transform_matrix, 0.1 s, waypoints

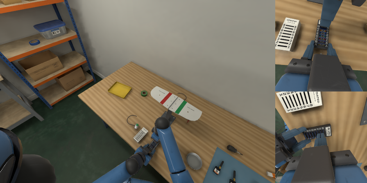R 420 -67 62, 0 0 -100, 84 -55 0, 1. L 363 -30 21, 64 -43 -64, -55 -83 0, 46. Base. Camera 108 13 872, 66 11 -74, 16 -99 0
right matrix: 0.547 0.837 0.003 0.420 0.837 -0.547 0.001 -0.067 0.002 0.002 -1.000 0.062; gripper: 0.001
left matrix: 0.539 -0.553 0.636 0.363 -0.354 -0.833 -0.425 -0.030 0.765 0.004 -0.645 0.021; gripper: 0.046
base: 0.000 0.000 0.000

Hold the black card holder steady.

right matrix: 0.547 0.837 0.003 0.420 0.837 -0.547 0.001 -0.067 0.002 0.002 -1.000 0.060; gripper: 0.000
left matrix: 0.541 -0.554 0.633 0.363 -0.355 -0.832 -0.426 -0.031 0.763 0.005 -0.647 0.021; gripper: 0.036
base: 0.000 -0.001 0.001
